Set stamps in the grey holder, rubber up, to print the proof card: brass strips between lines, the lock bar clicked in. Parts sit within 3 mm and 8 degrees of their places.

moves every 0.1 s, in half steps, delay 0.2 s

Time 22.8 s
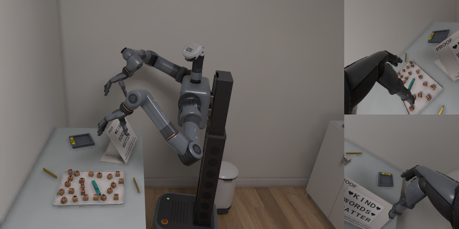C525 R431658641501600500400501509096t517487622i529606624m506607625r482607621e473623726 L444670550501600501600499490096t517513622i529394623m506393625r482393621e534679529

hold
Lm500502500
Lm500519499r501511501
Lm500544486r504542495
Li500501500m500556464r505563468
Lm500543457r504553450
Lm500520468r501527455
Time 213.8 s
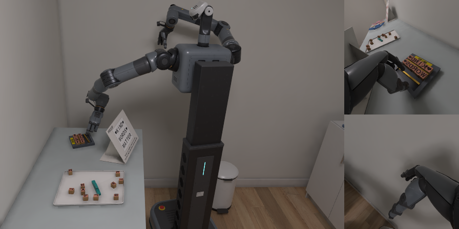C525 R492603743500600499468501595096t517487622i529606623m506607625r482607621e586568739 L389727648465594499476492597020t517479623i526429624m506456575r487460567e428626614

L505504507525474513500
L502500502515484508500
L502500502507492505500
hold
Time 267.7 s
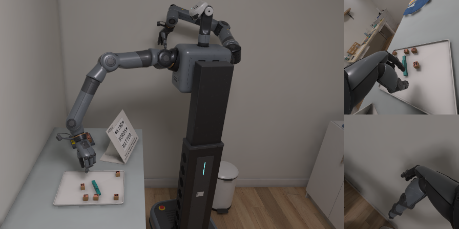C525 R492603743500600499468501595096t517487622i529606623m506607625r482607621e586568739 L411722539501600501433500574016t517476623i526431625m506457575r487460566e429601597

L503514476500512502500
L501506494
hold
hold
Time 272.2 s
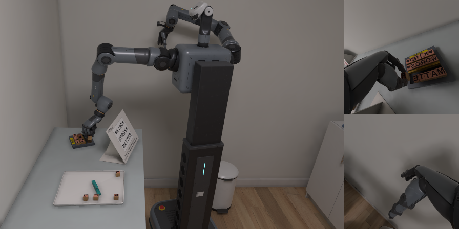C525 R491603744500600499468501595096t517487622i529606623m506607625r482607621e586568739 L393725631501600500572499570007t516470623i525438625m506455564r487458556e422595617

hold
hold
L502506500502504502500
L504512500503508504500
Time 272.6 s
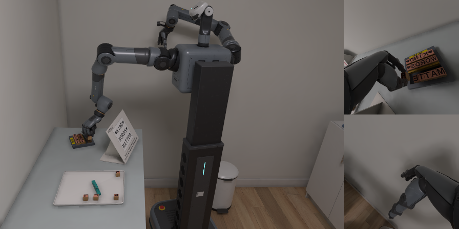C525 R492603743500600499468501595096t517487622i529606623m506607625r482607621e586568739 L393724630501600501572499570007t516470623i525438625m506455564r487458556e422595617

L504518499507506507500
L502520496511502507500
L503516494513500506500
L502512496511500505500
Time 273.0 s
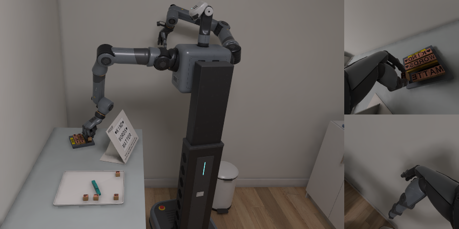C525 R492603743500600499468501595096t517487622i529606623m506607625r482607621e586568739 L393727631497600505574499567007t516470623i525438625m506455564r487458556e421597617

L500506502
L499504506
L497502508
L497502506
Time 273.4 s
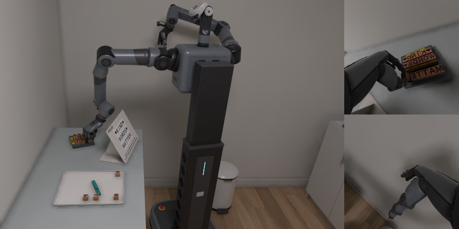C525 R491603743500600499468501595096t517487622i529606623m506607625r482607621e586568739 L393730630494599511574497567007t516470623i525438625m506455564r487458556e421598617

L498502504498500500500
L500504502496500498500
L502506502494500497500
L500508504493500495500
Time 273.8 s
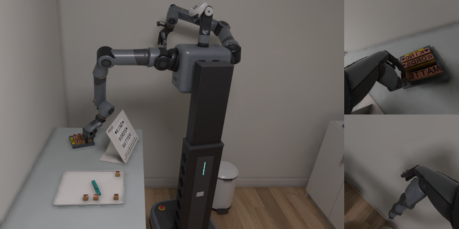C525 R492603743500600499468501595096t517487622i529606623m506607625r482607621e586568739 L393730631495599510574497567007t516470623i525438625m506455564r487458556e421599618

L500510504491500495500
L500510504489500495500
L500508502490500497500
L500504500494500497500
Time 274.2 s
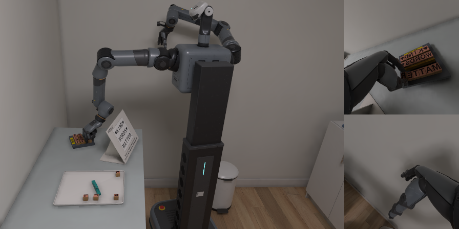C525 R492603743500600499468501595096t517487622i529606623m506607625r482607621e586568739 L393732632498600504574499567007t516470623i525438625m506455564r487458556e421602619

hold
L500502500
hold
hold
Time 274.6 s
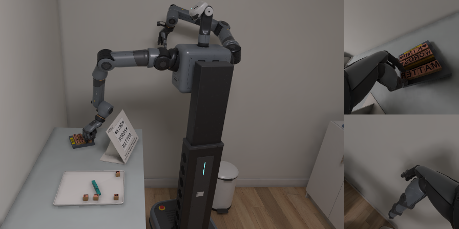C525 R492603743500600499468501595096t517487622i529606623m506607625r482607621e586568739 L393733632500600500574500567007t516470623i525438625m506455564r487458556e421603620

L500500500t502495499i500505499
L500498500t500501500i500501500
Li500499500
Lt500502500i500499500
Lt500502500i500498500
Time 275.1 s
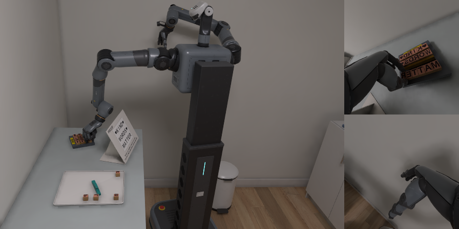C525 R491603743500600499468501595096t517487622i529606623m506607625r482607621e586568739 L393733632500600500574500567009t516471623i525437625m506455564r487458556e421603619

L502498500t500503500i500497500
L502492500t500504500i500495500m500501504r500501504
L500482500m500501507r500502506
L498464498500498500500m500501507r500501508
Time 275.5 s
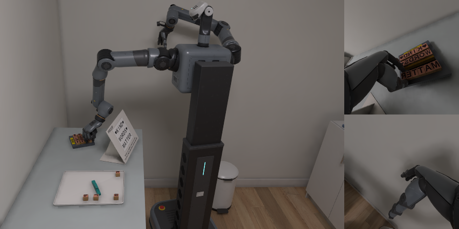C525 R491603743500600499468501595096t517487622i529606623m506607625r482607621e586568739 L393732632500600500574500567014t516475624i525433625m506456565r487458557e421602619

L499448490500496500500t501501500m500500506
L496448463500484500500t501506500i501494500r500500504
L492462431500472500500t501510500i501490500m500500503
L486478398500458500500t500509500r500500502
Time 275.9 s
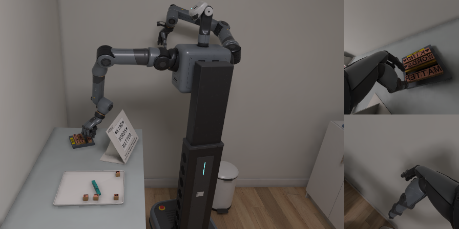C525 R491603743500600499468501595096t517487622i529606623m506607625r482607621e586568739 L393724630500600500572500569016t517477623i526431625m506457573r487459565e422594617

L483492375500450498500r500500501
L480498365500446498500
L482500365500444498500
L492498370500444500500
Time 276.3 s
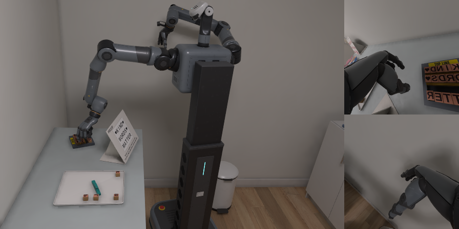C525 R492603743500600499468501595096t517487622i529606623m506607625r482607621e586568739 L390720608500600500547500588030t517486624i526421625m506457575r487460567e423589613

L505498374500446500500
L535498381500450500500
L562498391500452500500
L581498397500452500500
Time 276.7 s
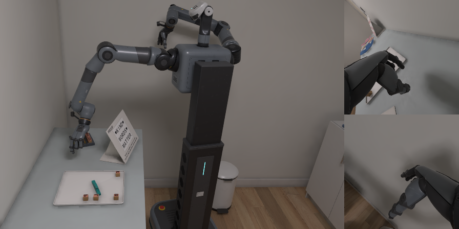C525 R491603743500600499468501595096t517487622i529606623m506607625r482607621e586568739 L389720580500600500507500600031t517486624i526421625m506457575r487460567e424591609

L591498400502452500500
L595498401502454498500
L593500401500454498500
L590510404500454500500
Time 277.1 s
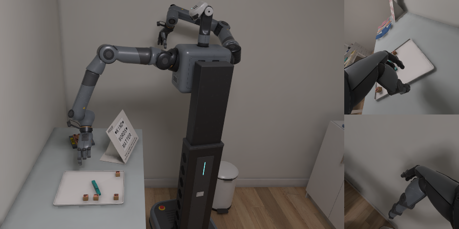C525 R491603743500600499468501595096t517487622i529606623m506607625r482607621e586568739 L406720557500600500472500596031t517486624i526421625m506457575r487460567e426591604

L581520413500458500500
L560522435500470500500
L537520460500480500500
L518512482
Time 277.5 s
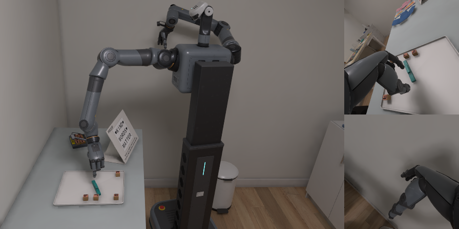C525 R492603743500600499468501595096t517487622i529606623m506607625r482607621e586568739 L425723538500600500443500582031t517486624i526421625m506457575r487460567e429598596

hold
hold
hold
L499504496
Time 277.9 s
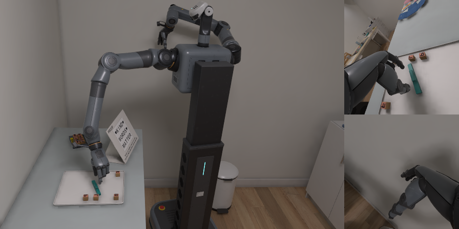C525 R491603743500600499468501595096t517487622i529606623m506607625r482607621e586568739 L428725534500600500439500579031t517486624i526421625m506457575r487460567e430600595

L497512490
L496520481
L494526479
L494528485
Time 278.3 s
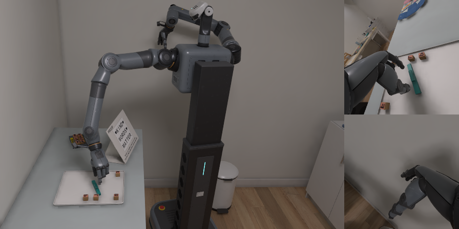C525 R492603743500600499468501595096t517487622i529606623m506607625r482607621e586568739 L427726533500600500439500579031t517486624i526421625m506457575r487460567e431602593

L497526494t500496500i500503500
L500520498t500493500i500505500
L500512500i500505500
L500506500i499506500
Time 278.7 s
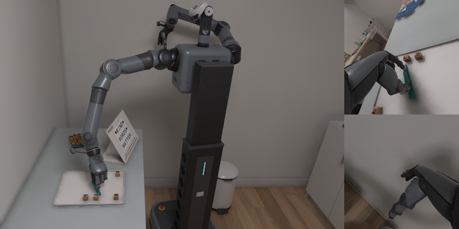C525 R491603743500600499468501595096t517487622i529606623m506607625r482607621e586568739 L426733530500600500439500579027t517483624i526423625m506457575r487460567e433609591

Lt500501500i499506500
hold
Lt500497500i500504499
Lt501491499i500508498m500500498r500500498
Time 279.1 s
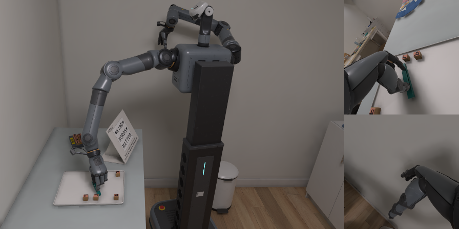C525 R492603744500600499468501595096t517487622i529606623m506607625r482607621e586568739 L427733530500600500439501579025t517483624i526426626m506457575r487460567e433609591

Lt501486498i499512497m500500497r500500497
Lt501486497i499511497
L502502500t501486498i499512497m500500497r500500497
L502500500i499512497m500500497r500500497
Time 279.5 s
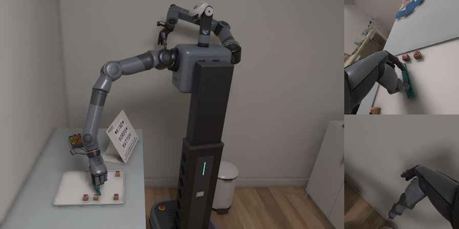C525 R492603744500600499468501595096t517487622i529606623m506607625r482607621e586568739 L426733530500600500439500579021t516480623i526429625m506457572r487460564e433609591

Lm500500497
Lm500500497r500500497
hold
Lm500500497r500500497
